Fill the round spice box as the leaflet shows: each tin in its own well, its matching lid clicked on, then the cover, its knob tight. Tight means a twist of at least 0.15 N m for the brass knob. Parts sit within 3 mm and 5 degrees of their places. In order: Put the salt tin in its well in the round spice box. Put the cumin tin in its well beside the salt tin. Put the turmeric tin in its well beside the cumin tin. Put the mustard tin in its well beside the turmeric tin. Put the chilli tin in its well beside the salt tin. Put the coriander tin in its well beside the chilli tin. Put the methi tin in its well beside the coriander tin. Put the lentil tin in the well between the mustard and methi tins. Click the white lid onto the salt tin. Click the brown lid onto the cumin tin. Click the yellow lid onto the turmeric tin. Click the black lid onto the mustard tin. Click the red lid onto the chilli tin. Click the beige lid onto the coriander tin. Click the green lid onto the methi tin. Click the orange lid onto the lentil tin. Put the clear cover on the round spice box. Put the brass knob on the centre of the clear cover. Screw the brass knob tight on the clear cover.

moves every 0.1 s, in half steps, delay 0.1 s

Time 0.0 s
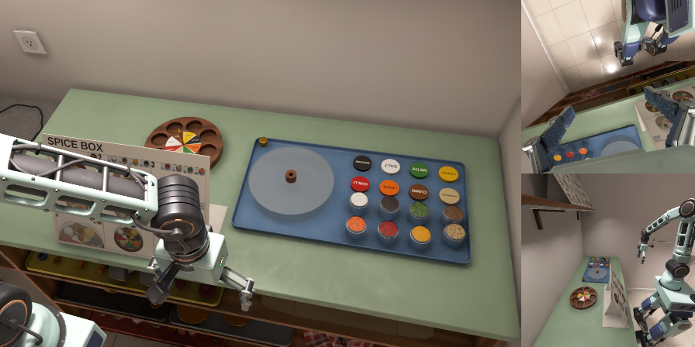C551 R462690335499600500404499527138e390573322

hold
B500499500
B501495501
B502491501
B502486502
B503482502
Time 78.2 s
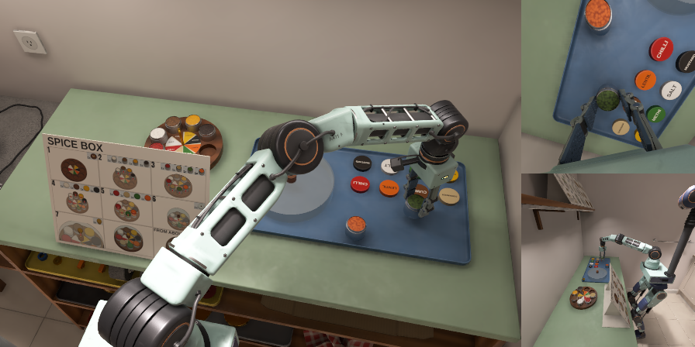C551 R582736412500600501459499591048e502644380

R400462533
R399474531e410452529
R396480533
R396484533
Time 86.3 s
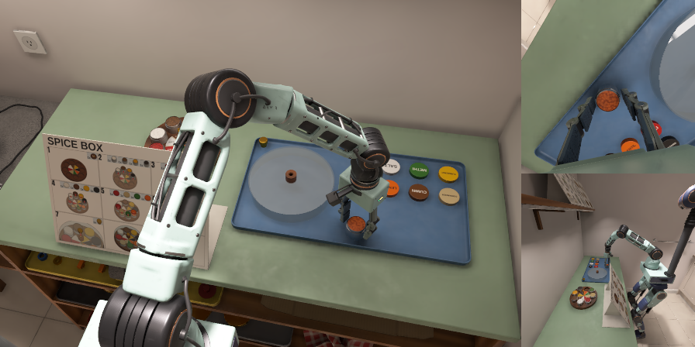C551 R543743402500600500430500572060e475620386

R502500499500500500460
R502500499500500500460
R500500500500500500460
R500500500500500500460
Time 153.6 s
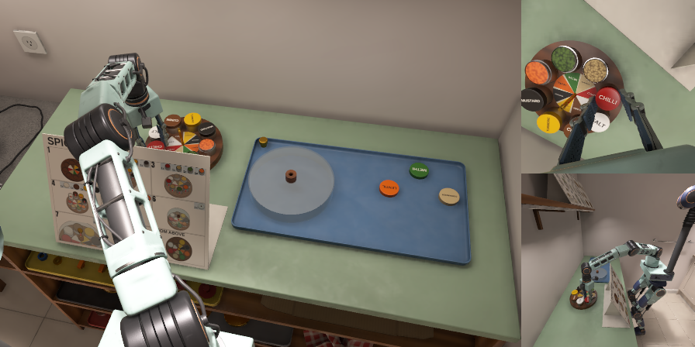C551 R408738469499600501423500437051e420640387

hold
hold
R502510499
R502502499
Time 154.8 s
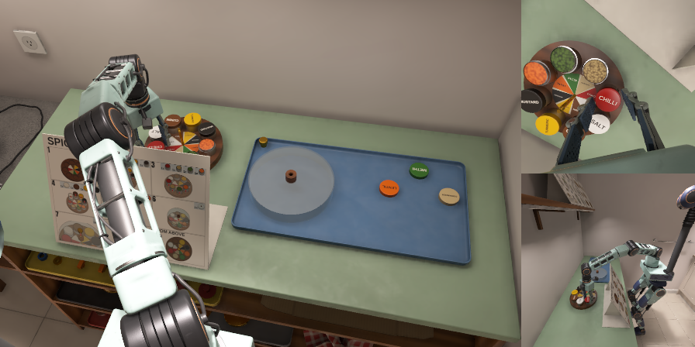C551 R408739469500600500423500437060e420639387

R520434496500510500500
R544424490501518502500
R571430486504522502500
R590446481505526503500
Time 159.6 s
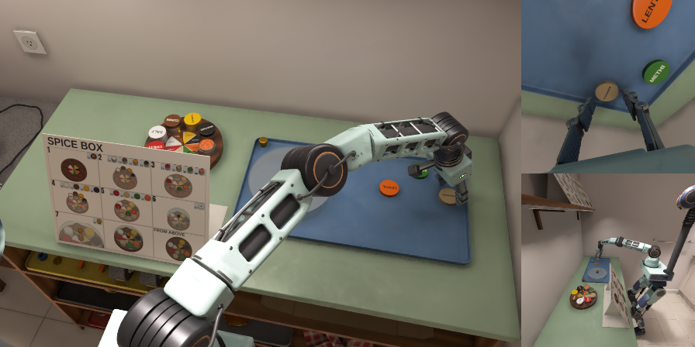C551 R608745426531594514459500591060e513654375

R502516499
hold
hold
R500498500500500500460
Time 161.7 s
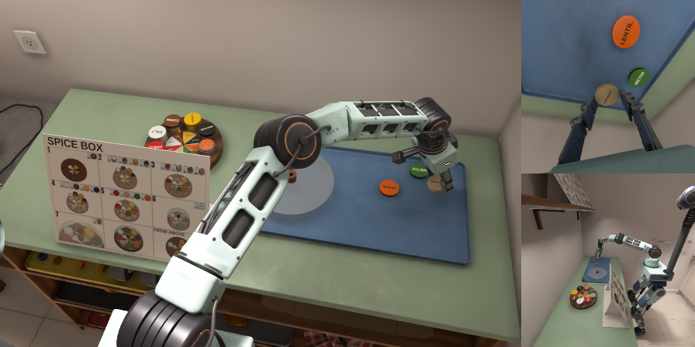C551 R596734428533594513465499594051e499640382

R393476518497514500500
R391480519498512501500
R391484519498512501500
R391488519498514501500e405484513
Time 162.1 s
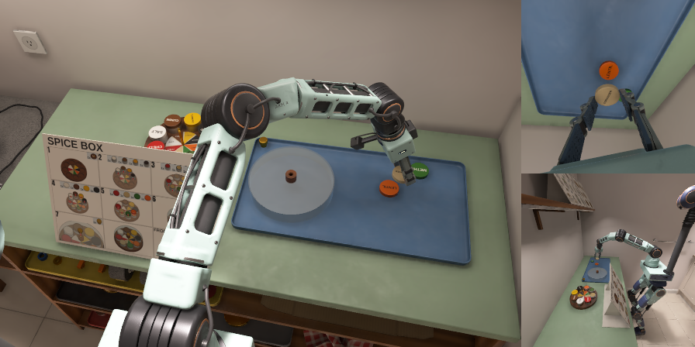C551 R576729432534594510473500596051e478629387

R387488520498514501500e402490510
R390490520498512501500e407492503
R391490519498512501500
R390492520498514501500
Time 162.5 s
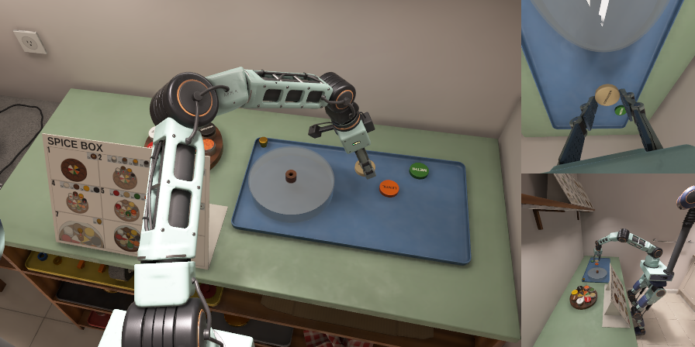C551 R549726436534594506483500599051e457625389

R391494519500514500500
R391496519500512500500
R391496519498512501500e419512489
R390498520498512501500
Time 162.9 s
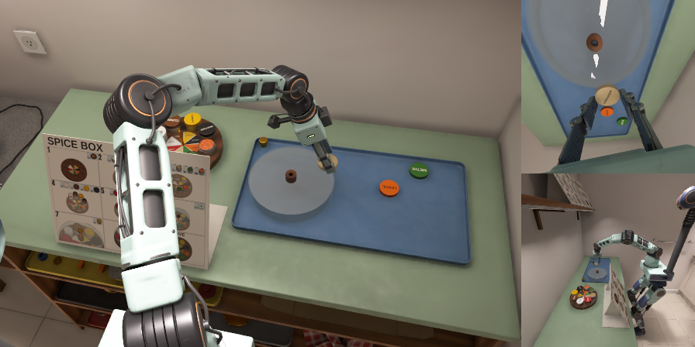C551 R525724440535594503493499600051e438624387

R390498520500512500500
R391498519500512500500
R393498518498512501500
R391500519498512501500
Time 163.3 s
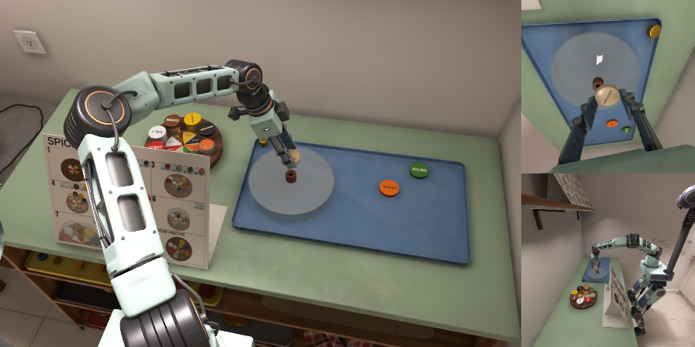C551 R501724444535594499503500600051e422627383

R393500520500512500500e446524482
R391502519501512502500e450526484
R389504519501512502500
R391504519500512500500
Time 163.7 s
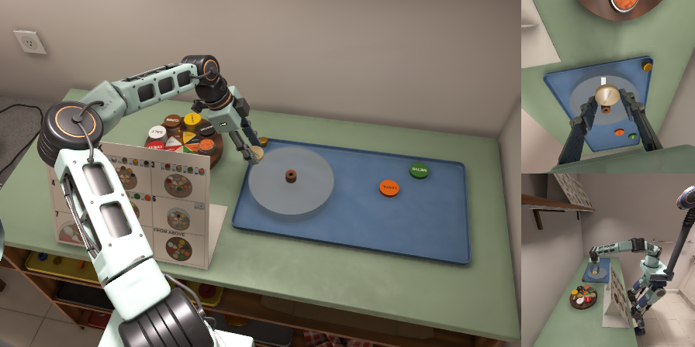C551 R477724449534594496512500599051e410632379

R394504519498512501500
R391506519500512503500
R393508518501512502500
R390510517501512502500e482538500
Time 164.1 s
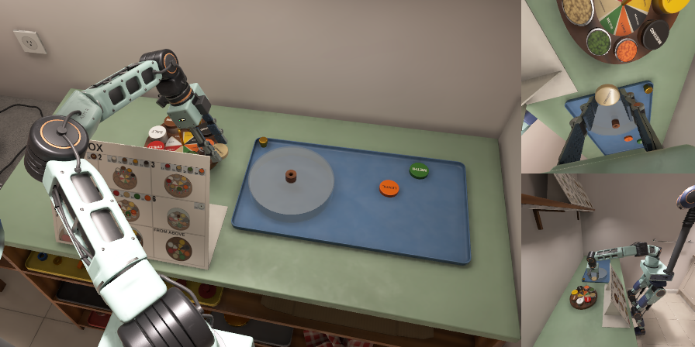C551 R453724453534594492521500598051e403637377

R391512519501512502500
R394516519500512500500
R400520517500512503500
R428526513500510503500
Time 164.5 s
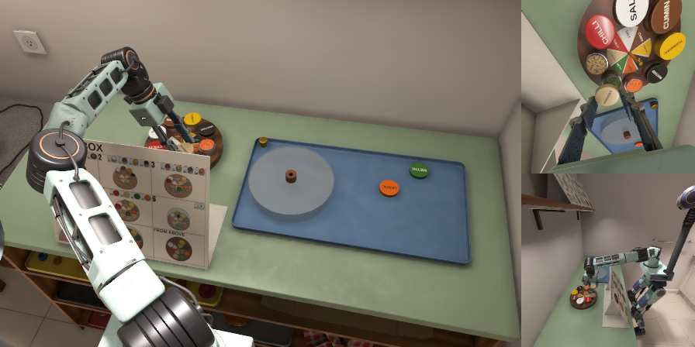C551 R429727457534593489531500595051e401646378

R459526507
R483518504501502502500
hold
hold
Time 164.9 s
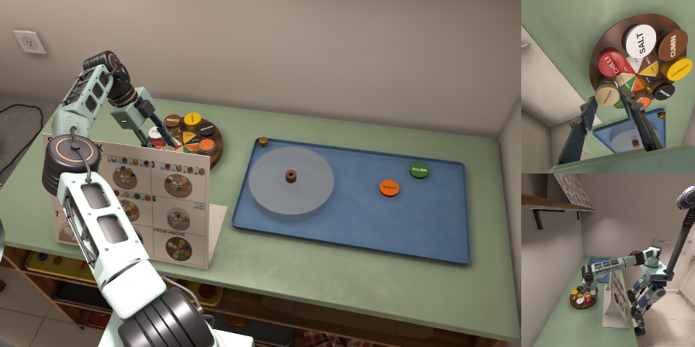C551 R418732458533594488535500594051e403653380

hold
R504510502
R507522502
R507528502
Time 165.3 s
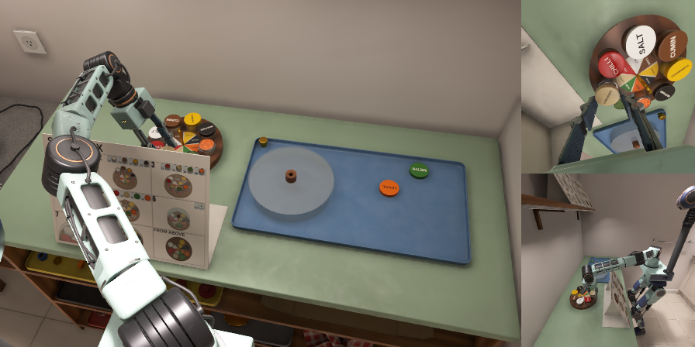C551 R418732458532594488535500594051e403653381

R503528500
R502528499
R504526499
hold
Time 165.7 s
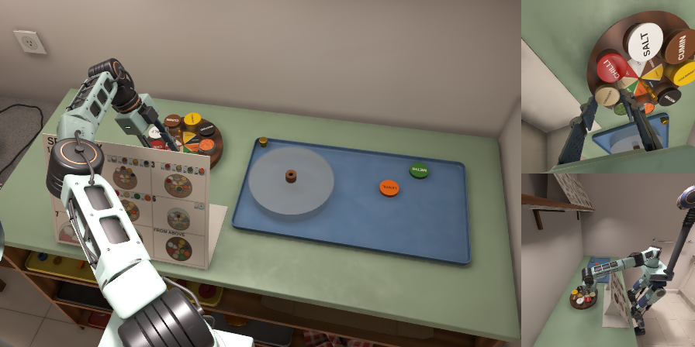C551 R419737459533594488535500594051e404655381

R504522499
hold
hold
R503508500
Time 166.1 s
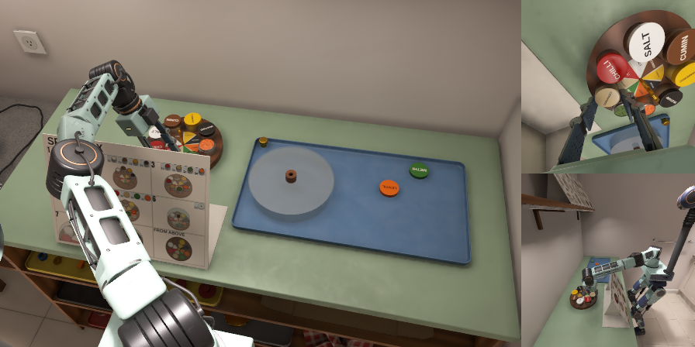C551 R419738459532594488535500594051e404656381

R501500502
R501498502
R500498500500500500510
R500498500500500500509
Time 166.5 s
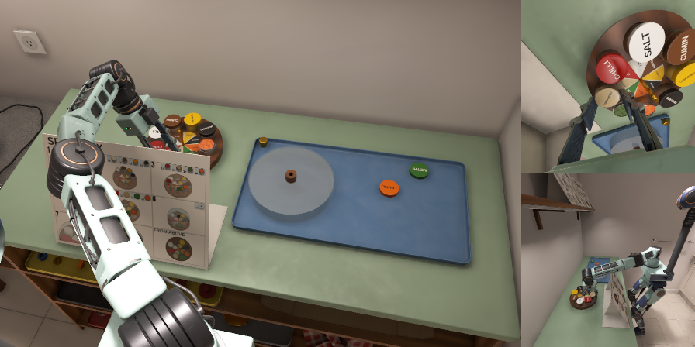C551 R419738459532594488535500594051e404656381

hold
hold
R500496500
R500480500
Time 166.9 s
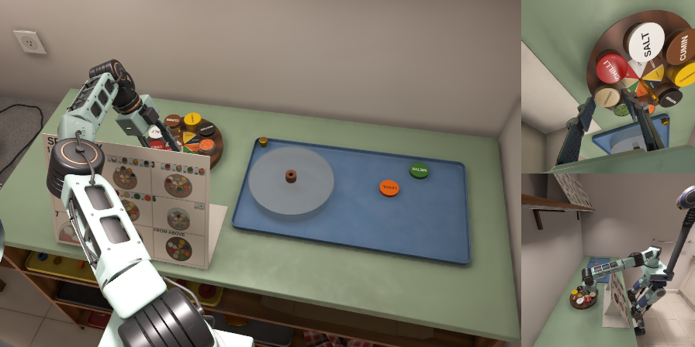C551 R419738459532594488535500594060e404656381

R507462499
R540456498500490500500e486468486
R574458496499480498500
R596468494499476498500
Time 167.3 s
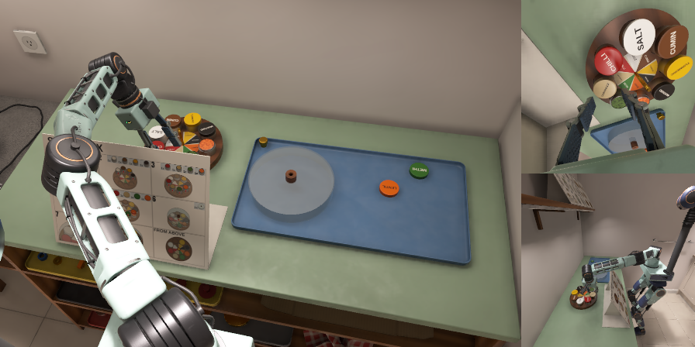C551 R423732459533594489532500595060e403651380

R604480495499474498500
R609486494500474497500
R609488494500474497500
R606492494499474496500e515474503
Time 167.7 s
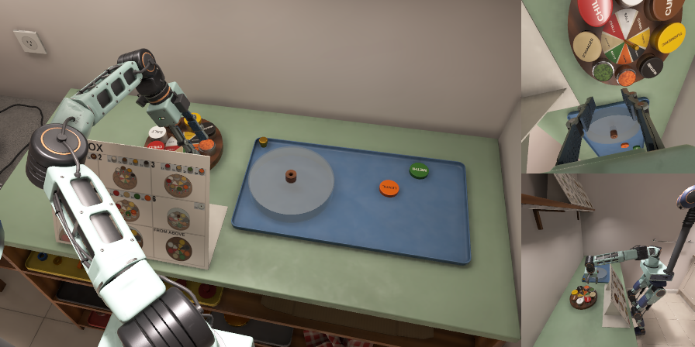C551 R445726457535594495514500599060e402641377

R607494495499476496500e521478506
R607496495500476497500e528474508
R609496494500474497500
R606496494500476497500
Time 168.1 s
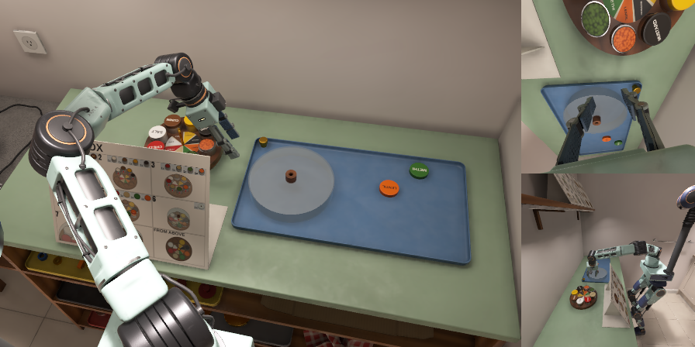C551 R469725456536593502494500600060e408634378

R607498492500476497500
R607500492500474497500
R606500494500474497500
R609500494500476497500e568476517
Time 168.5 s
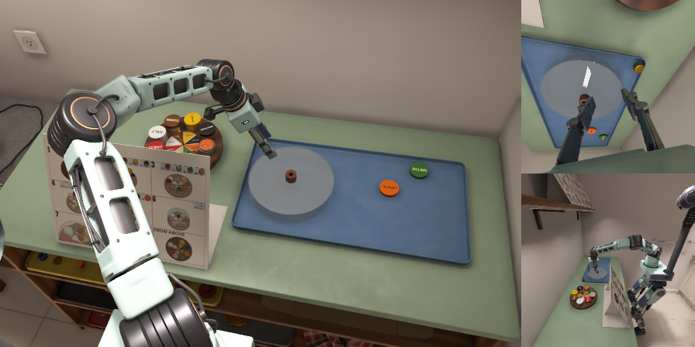C551 R492725454537593509475500597060e419627382

R606502494500476497500e572480516
R607504492500474497500e583478513
R607502492502474499500e590478509
R607502492502474499500
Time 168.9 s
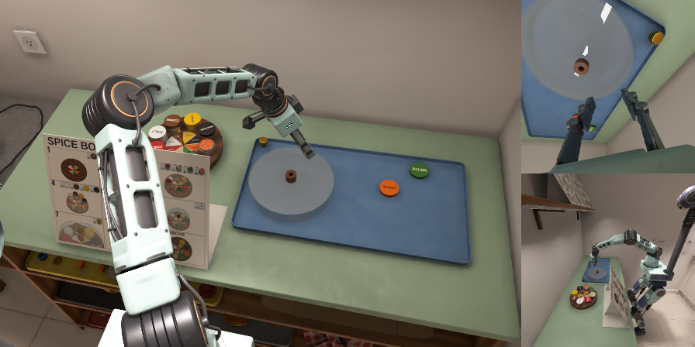C551 R516725453536592516457501590060e436622385

R609504494502474499500
R609508494502476499500
R607508492502476499500
R605510492502474499500
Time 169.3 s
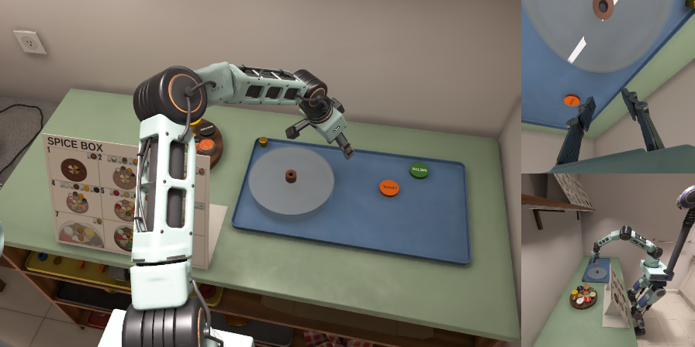C551 R539727452532592524441500581060e458620386

R607510492502474499500
R607514492503474497500
R606516494503474497500e603534481
R605520492502474499500e599548479
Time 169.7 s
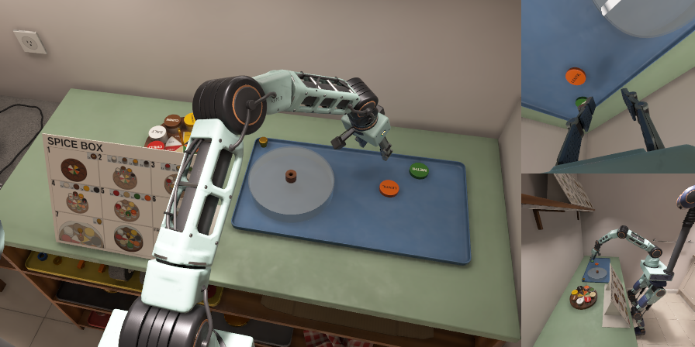C551 R563729451528591530426501568060e482622383

R603526493502474499500e601560475
R600534493503474500500e601576469
R589540495503476500500
R561544496502482499500
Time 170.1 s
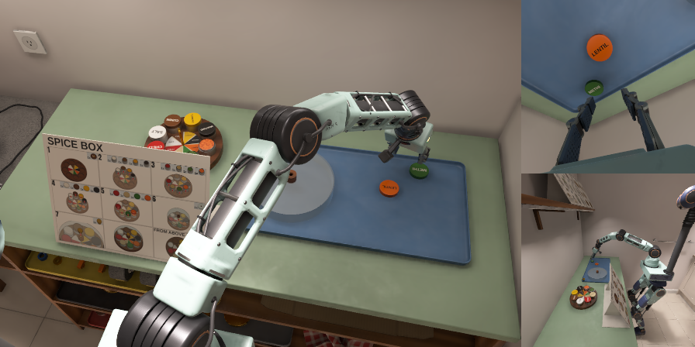C551 R585734449522591536415500552060e504636378

R530540499503490497500
R507524502
R501508502502498499500
hold
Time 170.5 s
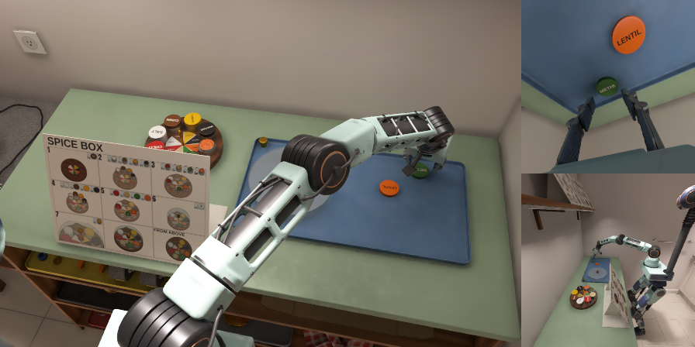C551 R594742448519590539410500544060e513648374

hold
R496514501
R494526502
R496530501
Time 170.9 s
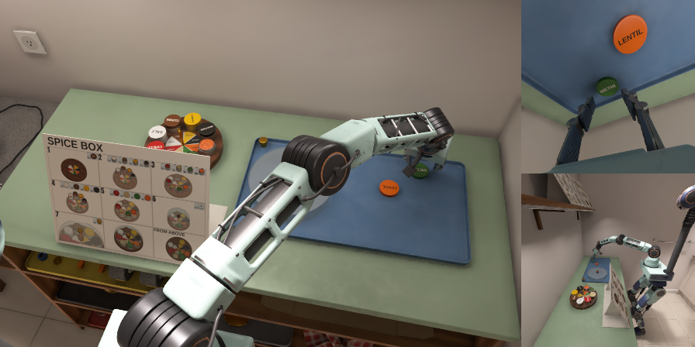C551 R594743449519590539410501543060e513649374

R497526500
R500514500
hold
R502500499
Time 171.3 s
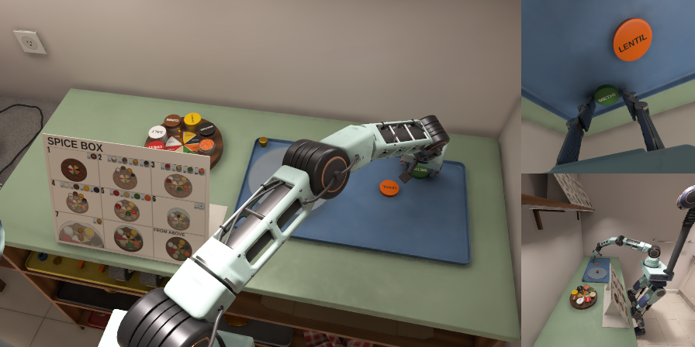C551 R593748449519590539410500543060e514652374

R499500498500500500460
R500500500500500500460
R500500500500500500460
R500502500500500500460
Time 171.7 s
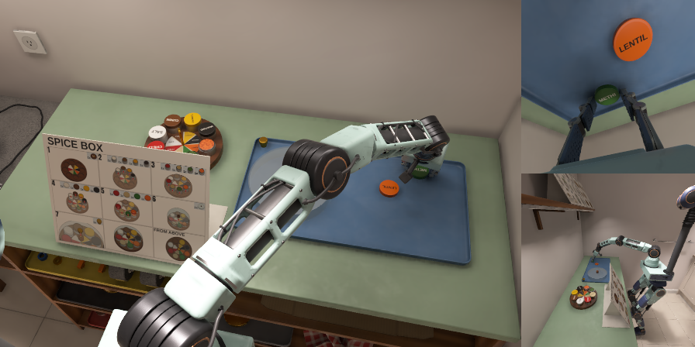C551 R593748449519590539410500543051e514652374

R500502500500500500490
R500502500498500501490
R500502500498500501490
hold
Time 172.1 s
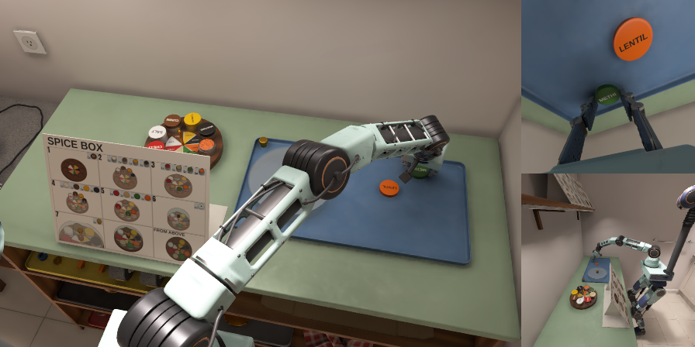C551 R594748449519590539410501543050e514652374

hold
hold
hold
R500482500501498502500
R493462501501494502500
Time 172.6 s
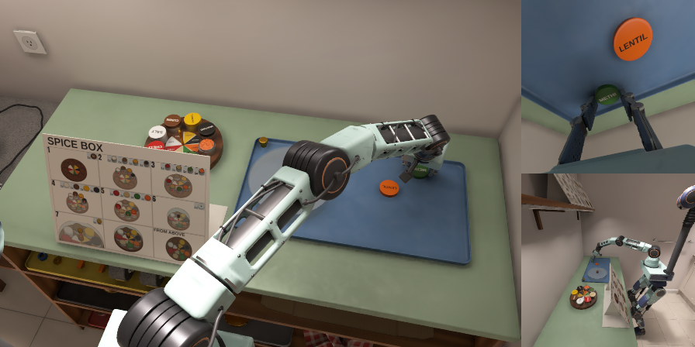C551 R594748449519590539410500543050e514652374

R468444502500482500500
R440444505499470498500
R420452506498464501500
R411466505498462501500
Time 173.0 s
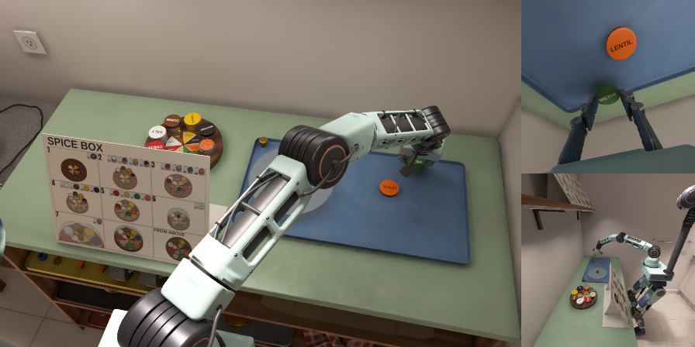C551 R587738449515590542405501531050e511640373

R408476508498462501500
R407480509498462501500e475454497
R404482509500462503500e473460499
R405486507500464503500e476464496
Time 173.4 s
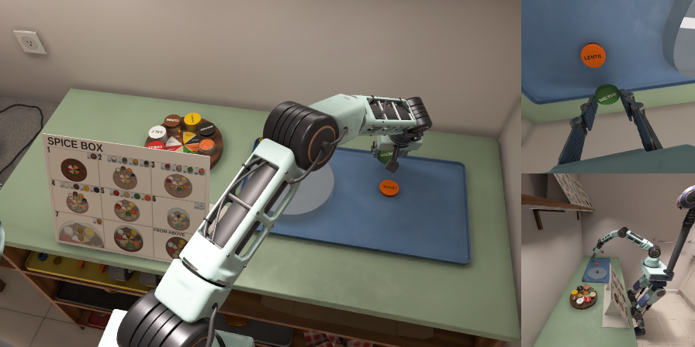C551 R567732451502590544400501503050e506626372

R403488507498462501500
R405490507498462501500
R405490507498462501500
R404492506498464501500
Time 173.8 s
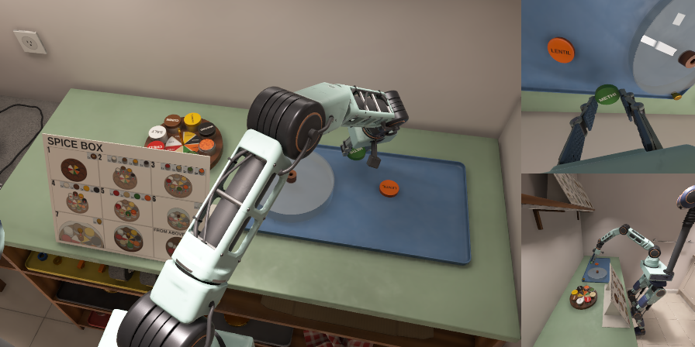C551 R546729452490590543403501476050e500618371

R404494506498464501500
R405494507498462501500
R405496507498464501500
R404496509500464503500
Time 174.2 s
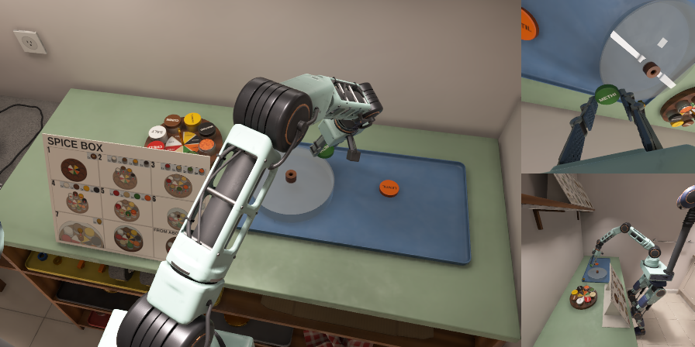C551 R525727454478590538414500449050e496614371

R404496506500462500500
R404498506500462500500e469494512
R404498506498464501500
R405498507498464501500
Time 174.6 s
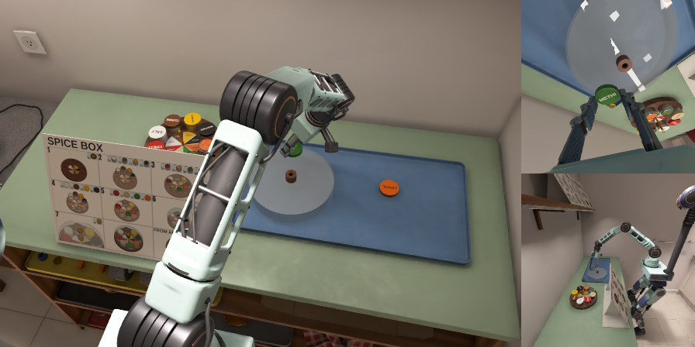C551 R504726455469590530431501427050e490612372

R405498507500462503500
R405500507501464502500
R405502507500464500500
R404502506500464500500
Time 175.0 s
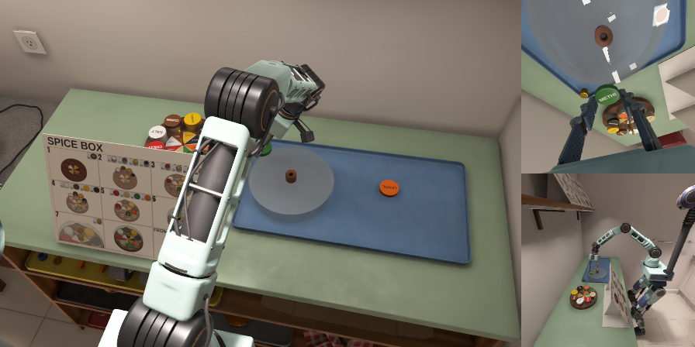C551 R483726456461590520454500411050e484613376

R404502506500464500500
R407504506500464500500e461516524
R405504507498464501500e457522527
R405506507500464500500
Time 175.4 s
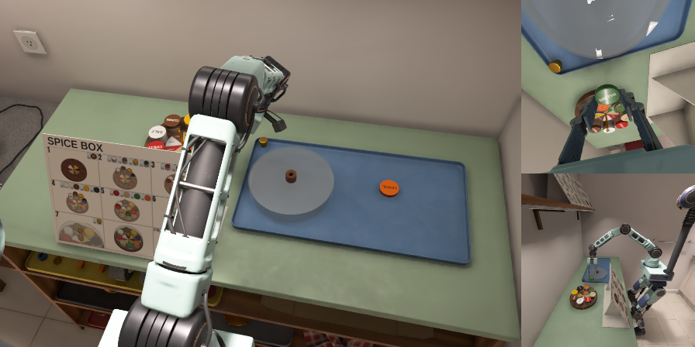C551 R462727458457590508481500402050e476615380

R407510506501464502500
R411512505501466502500
R431518504500474500500
R456520503500482500500
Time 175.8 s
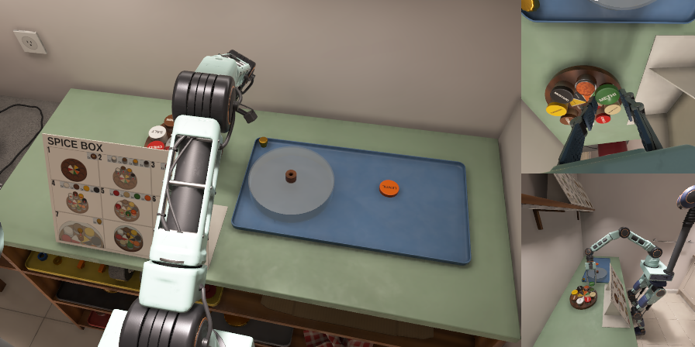C551 R442729459456590497508500400050e468621386

R481514502
R497504503501498502500
hold
hold
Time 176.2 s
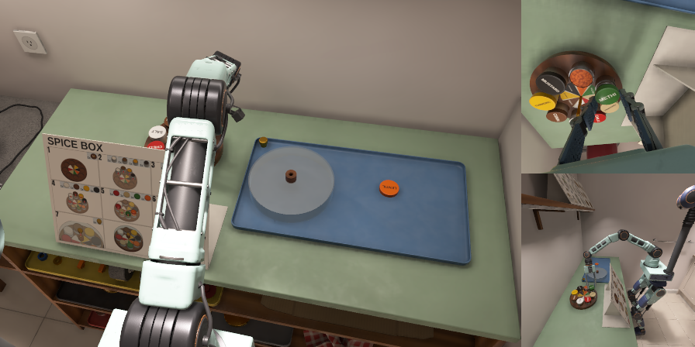C551 R436731459457590493516500401050e465625388

R494510499
R491522502
R493528501
R497528500
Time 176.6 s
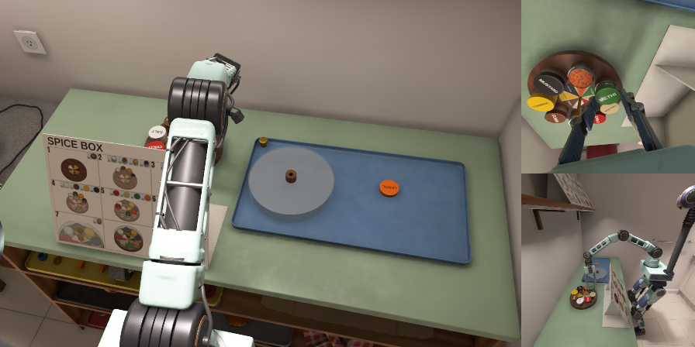C551 R435734459456590493516500401050e465627389

R497524500
R496524498
R496526498499500498500
hold
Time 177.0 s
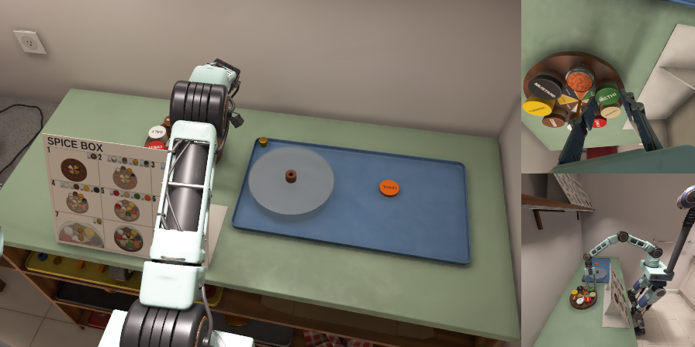C551 R435737460456590494516501401050e465629390

hold
hold
R499510498
R499502498
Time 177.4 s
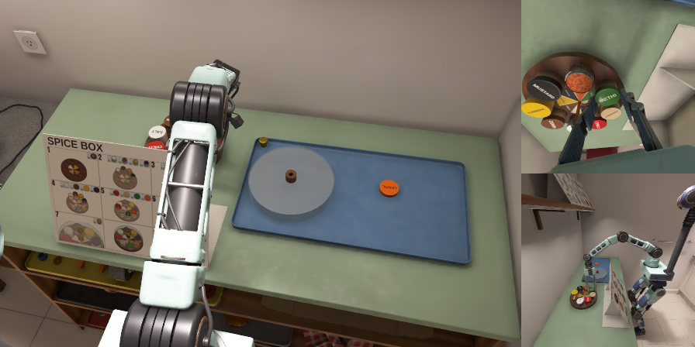C551 R435737460456590493516500401050e465629390

R499500498
R499500498500500500510
hold
R500500500
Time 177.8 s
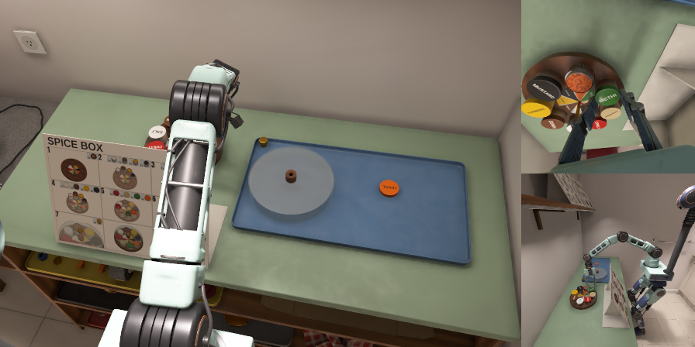C551 R434737459456590493516500401051e465628390

hold
R501496502
R501480502
R507464499499502498500
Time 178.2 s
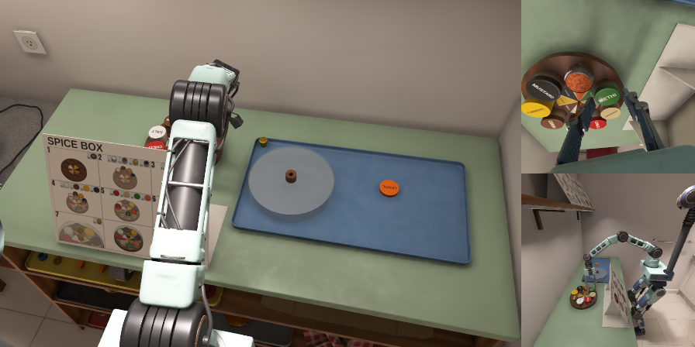C551 R434737460456590493516500401060e465628390

R538462492499514496500
R570466487501528494500e517444468
R590476484501536494500e522446467
R595486484499536493500
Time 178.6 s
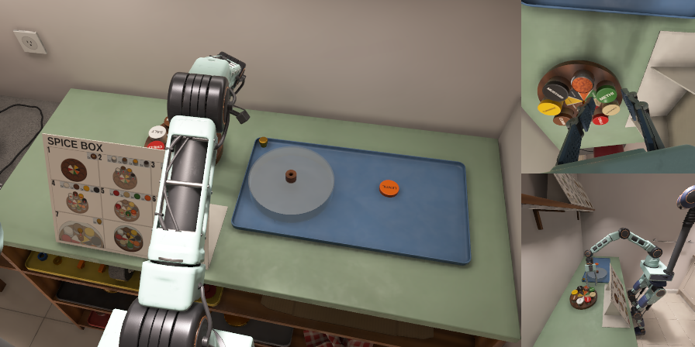C551 R440731459458591496509500400060e467620385

R597492483499536493500
R597496483499536493500
R594496483496536493500
R597498483496536493500
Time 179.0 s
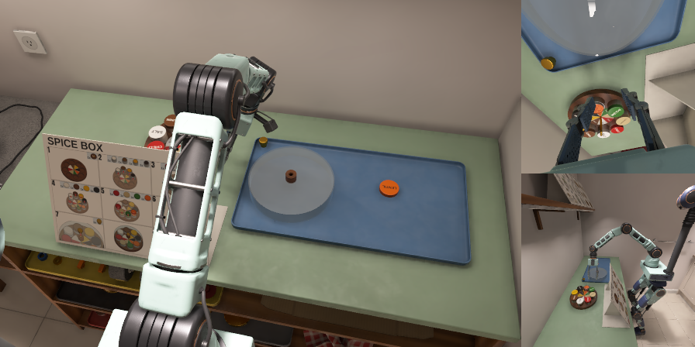C551 R463728455464593509478500403060e473612379

R595498484496534493500
R597498483496534493500
R594500483496536493500
R596502481496536493500e511498494
